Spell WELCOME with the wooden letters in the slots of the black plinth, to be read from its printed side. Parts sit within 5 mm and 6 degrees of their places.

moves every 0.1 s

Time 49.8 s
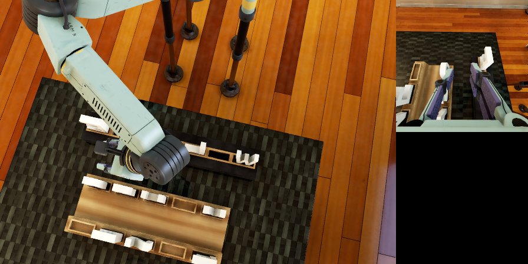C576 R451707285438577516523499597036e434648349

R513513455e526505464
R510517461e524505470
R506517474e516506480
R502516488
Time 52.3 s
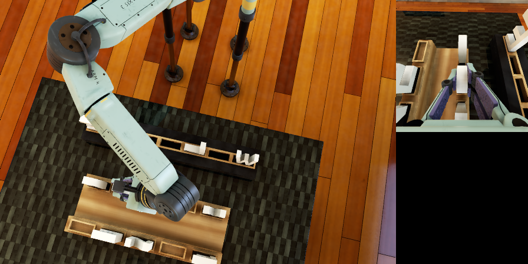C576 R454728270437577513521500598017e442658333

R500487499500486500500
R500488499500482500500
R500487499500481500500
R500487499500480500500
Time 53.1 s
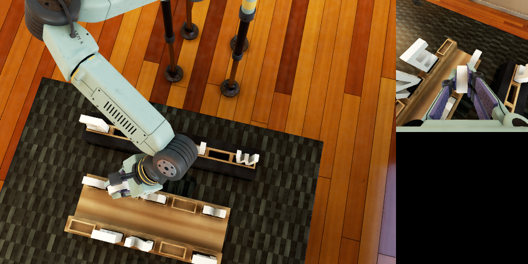C576 R454718270438576482472500596017e433650348

R502488500500479500500e481509523
R502487500500480500500e481512523
R503488501500480500500e483508524
R503488502500480500500
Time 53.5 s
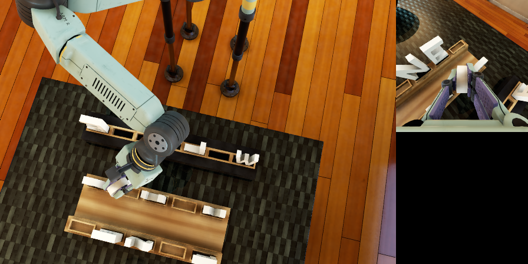C576 R455713270446577465445500583017e426654358

R505488503500480500500
R505489503500480500500
R506490503500479500500
R507490504500479500500
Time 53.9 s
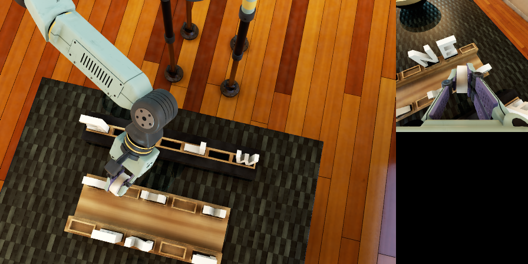C576 R458707271461576449421500561017e421654369

R508491505500480500500
R508491505500480499500
R509492505500479499500
R510493506500479500500
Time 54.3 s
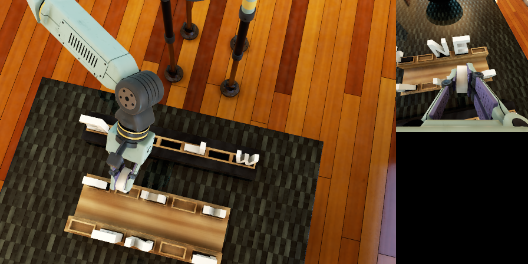C576 R461704273475577441408500539017e417657380

R510494506500480500500
R511495506500480500500
R511496506500479500500
R511498506500480500500
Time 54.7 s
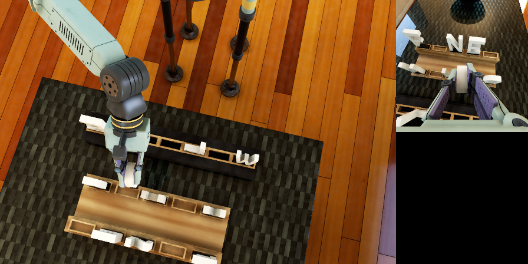C576 R466701276496577436400500506017e415662388

R512500506500479500500
R512501506500479500500
R512502506500480499500
R512504506500480500500
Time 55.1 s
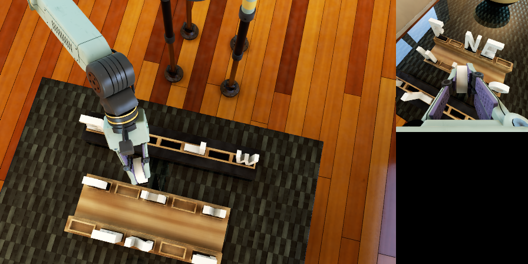C576 R470702278513576437402500480017e413669391

R511505505500480500500
R511507506501479500500
R510507506501479500500
R510508506500479500500
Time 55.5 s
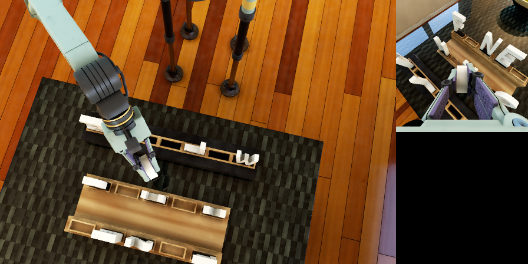C576 R475704281533577445414500449017e412678391

R509508506500479500500
R508508507500480500500
R508508507500480500500
R507509507500480500500
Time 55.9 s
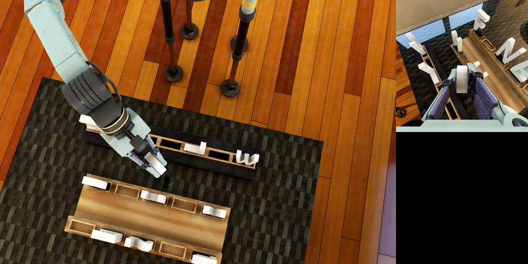C576 R479708283547576456432500426017e412686388

R507509508500479500500
R507508509500479500500
R506508509500479501500
R505507509500481501500
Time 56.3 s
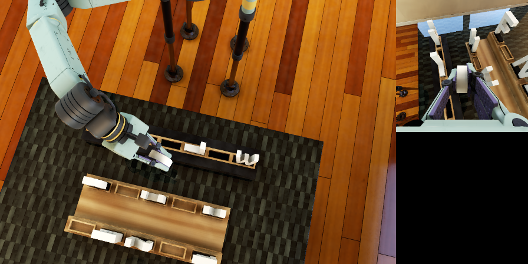C576 R481711286557576470454500411017e413692383

R505507510500482500500
R504506512500487500500
R503505512501491500500
R502504510
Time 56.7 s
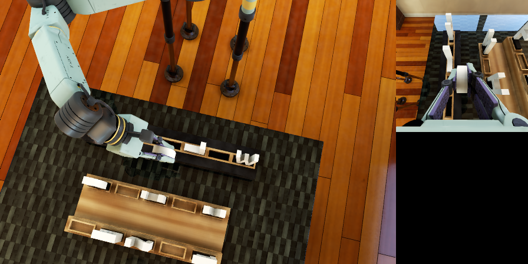C576 R483714292562577485476500403017e414695381

R502503507
hold
hold
R500500500
hold
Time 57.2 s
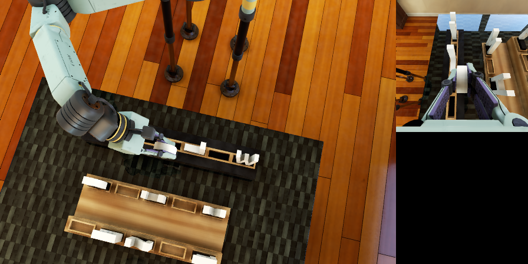C576 R484715293563577486477501403017e414696382

R500500501
R502501507499500500500
R504503513
R504506516
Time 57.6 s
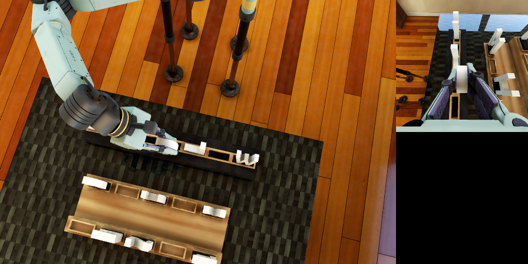C576 R485715297563577485477499403017e413697384

R503509516
R502511512
R502512506
R501514502
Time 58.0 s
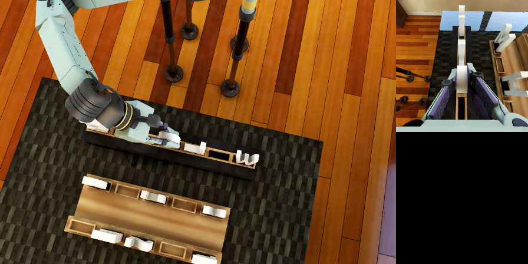C576 R486720301563576485477500403017e413700389

R500515501
R499512500
R500510500500500500511
hold
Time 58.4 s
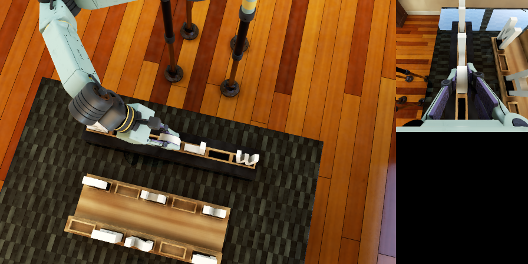C576 R486725301563576485477500403021e414703390

hold
hold
R500500500
hold
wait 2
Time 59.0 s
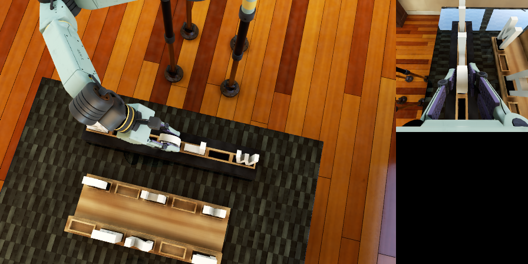C576 R486725301563576485477500403028e414703391

R499492500500500500508
R496482501
R488472503
R478466503
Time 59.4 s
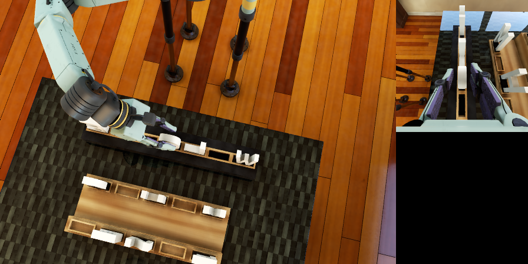C576 R483717302563576485477500403036e413700391

R467467498
R459471491500500499500
R456479483500500498500
R454485476500500498500
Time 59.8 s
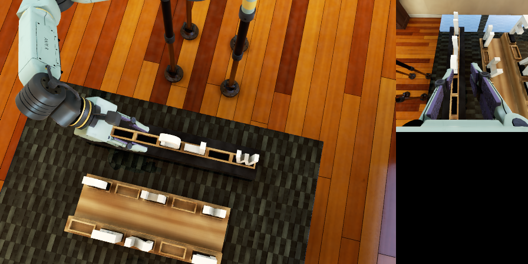C576 R468706299564575485477500403036e412694390

R456491471500500498500
R458496468
R459503465499500499500
R461509464
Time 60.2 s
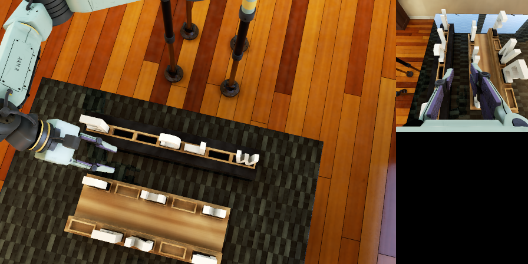C576 R448704284566573485477500403036e413691380

R465518467
R472524473
R482524483
R491520491
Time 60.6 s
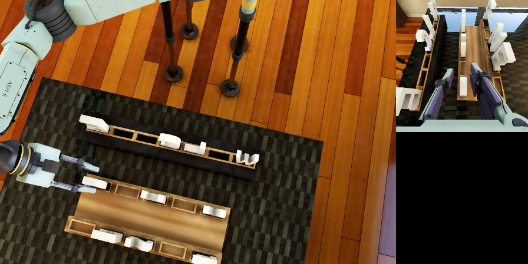C576 R438713275566573485477500403036e416691370

R496514496
R499509499500501500500
R500505500
R500502500
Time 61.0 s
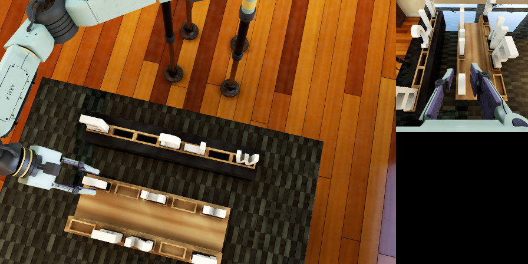C576 R437716274566573484477500403036e416693369

hold
hold
R500510500
R500521500
R500531500
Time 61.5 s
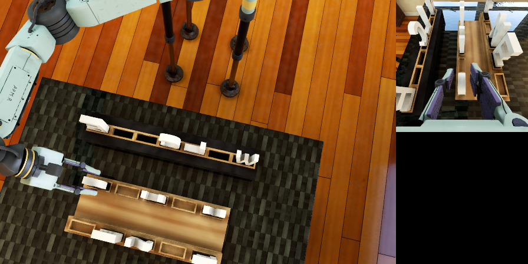C576 R437720274566573484477500403036e416695370

R500532500500500500464
R500524500
R500514501
R500505500
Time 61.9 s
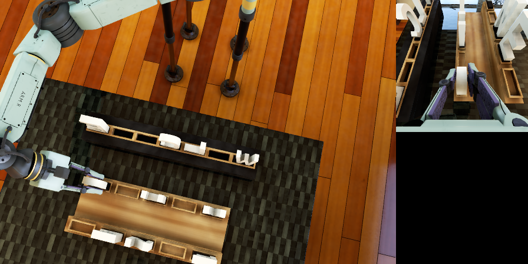C576 R437730274566573484477500403020e417701371

R500502500
hold
hold
R501494500
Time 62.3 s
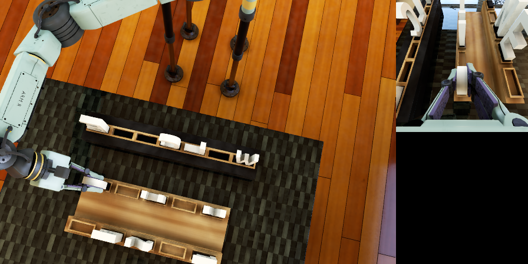C576 R437730274566573484477500403017e417701371

R503486501
R510477505
R519473510
R530473516
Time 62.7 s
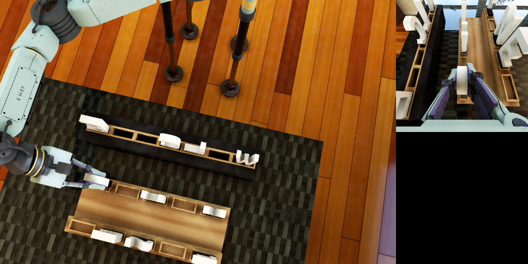C576 R441722276566574484476500403017e416698373

R538477520
R542482524500499499500
R542486527e496501521
R537492529e496501524
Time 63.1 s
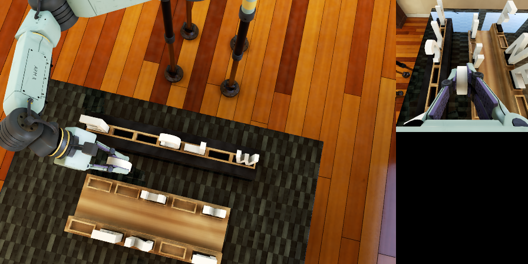C576 R458714286566574484477499403017e414698381

R530496528e497503523
R520499524e499506517
R510502517
R504503510
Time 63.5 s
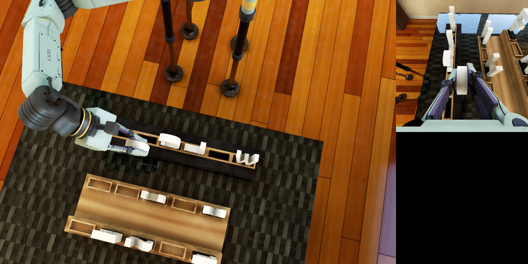C576 R467714296566573484477500403017e413700389

R502502506
hold
hold
R500500500
hold
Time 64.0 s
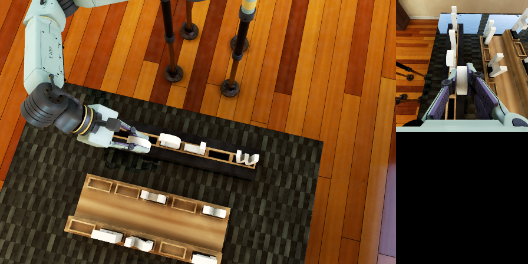C576 R468714297566573484477500403017e413700390

R500500502
R502501507
R503503513
R504506517
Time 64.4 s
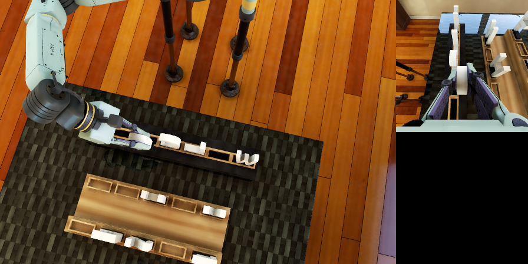C576 R468714299566573484477500403017e413701393

R503509516
R502511511
R501513506
R501514502
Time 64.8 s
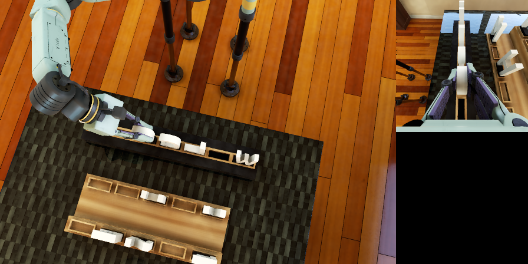C576 R469719305566573484477500403017e414705398

R500515500
R500512500
R500509500500500501511
R500505500
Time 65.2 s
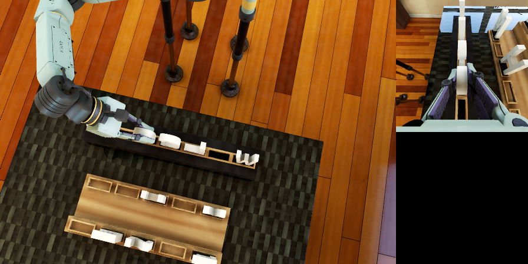C576 R469724305566573484477500403018e415708399

hold
hold
hold
hold
R500491501500500500508
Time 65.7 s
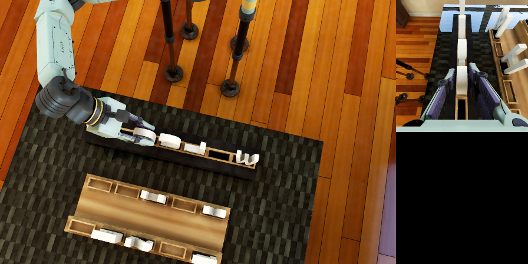C576 R469725305566574484477500403028e415708399

R500481502
R498469499
R496461494
R492459481
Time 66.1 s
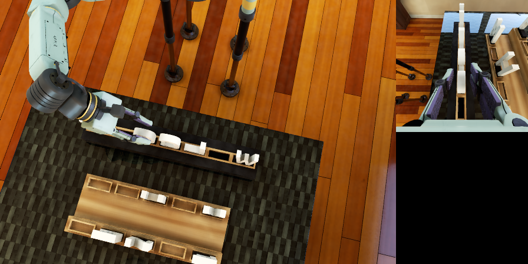C576 R469715305566574484477500403036e413701397

R489463468500500499500
R486469457
R485477453500500498500
R485482449
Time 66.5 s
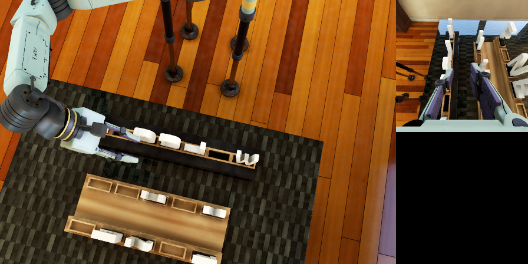C576 R463700289567573485478500403036e413691381

R485488447499501498500
R485492446
R484496446499501499500
R485501445
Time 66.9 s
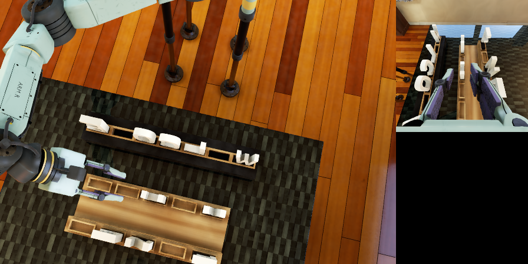C576 R457695267569571484477501403036e419684360

R485506446
R487513450
R488518455
R492521468
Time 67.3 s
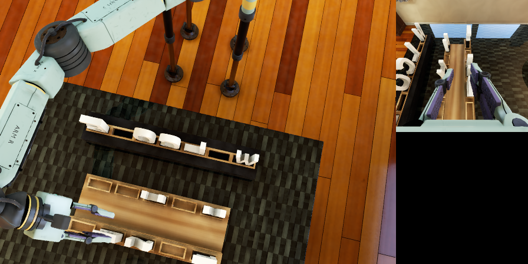C576 R452698248569570484477501403036e431680340

R496519483
R497515493
R498510497
hold
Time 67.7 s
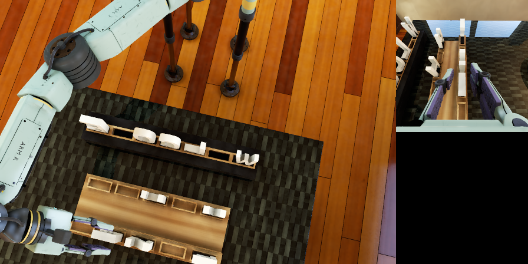C576 R450705241569571484477500403036e435681335

hold
hold
R500511501
R500522501
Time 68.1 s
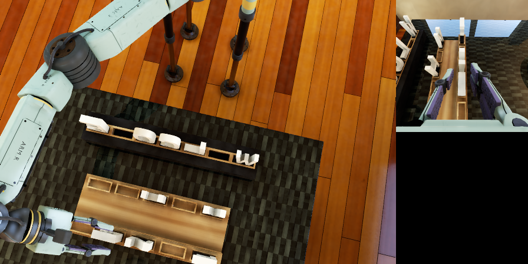C576 R450706242569571483477500403036e435682336

R500531500
R500531500500500500464
R500524500
R499515500
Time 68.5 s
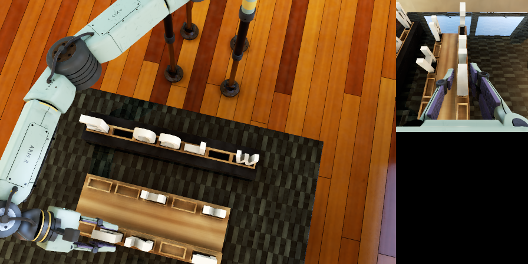C576 R450718242569571484477500403033e433688337

hold
hold
R500500500
hold
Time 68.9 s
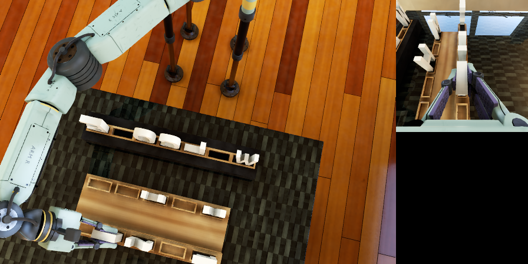C576 R450720242569571484477500403017e433689337

R500499500
R501493501
R502485502
R508475508
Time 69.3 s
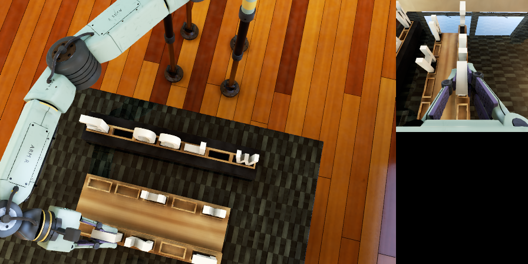C576 R450718242569571484477500403017e433688338

R516471515
R527472521e482496523
R535474525e482497525
R542478526e485500522
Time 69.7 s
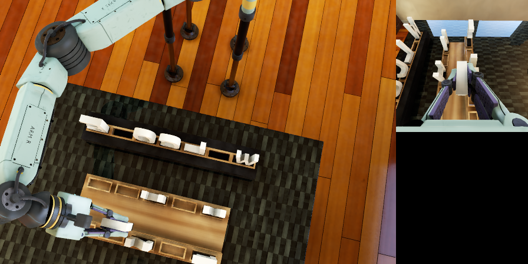C576 R458707248568571483476500403017e426686347

R544483524e489502518
R546487522e492501514
R548492521e494502511
R551497520500499499500
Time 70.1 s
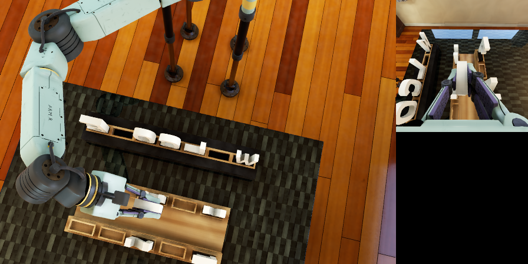C576 R479700259568571483476500403017e422686354

R550503520
R549508521
R547513523
R543518525
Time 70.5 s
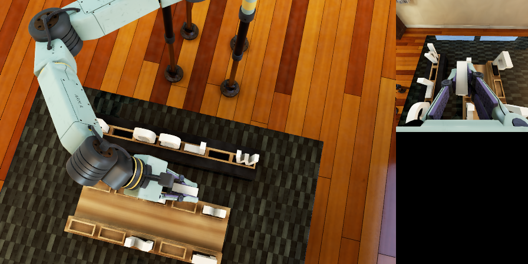C576 R497702267568571484477500403017e421688356

R540521528
R534522529
R527520528
R517515524
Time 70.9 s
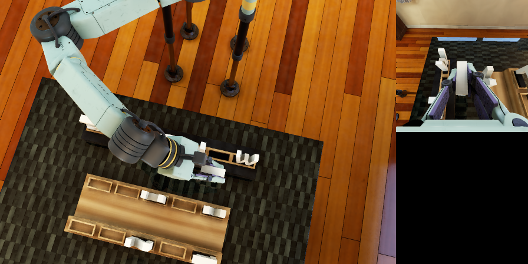C576 R514712280569571483477500403017e420693359

R509509518
R505506512
R503503507
R501501503
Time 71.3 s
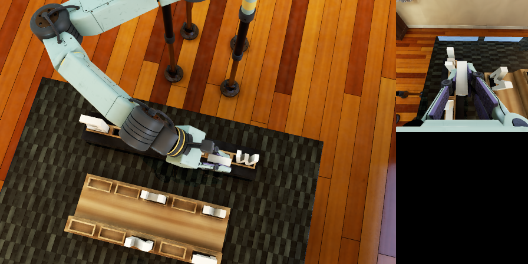C576 R517715285569571484477500403017e419695362

hold
hold
R501501507
R503503514
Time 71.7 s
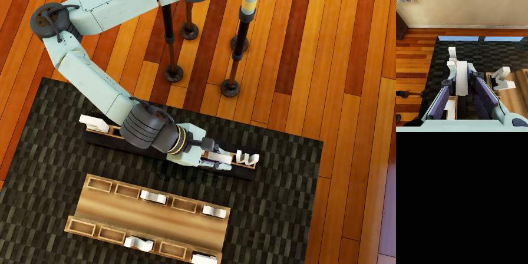C576 R518715287569571484477500403017e419695363

R504506517
R503509516
R502511511501499500500
R502513507
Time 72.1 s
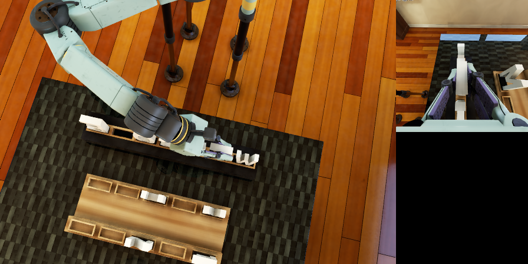C576 R519719293569571484478500403017e417697367

R501515503
R500515501
R500512500
R500509500500500500511
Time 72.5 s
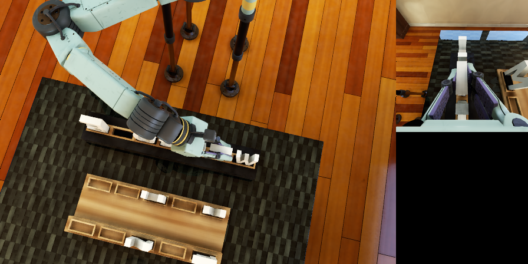C576 R519724293569571485478500402017e417700368

hold
hold
hold
hold
hold
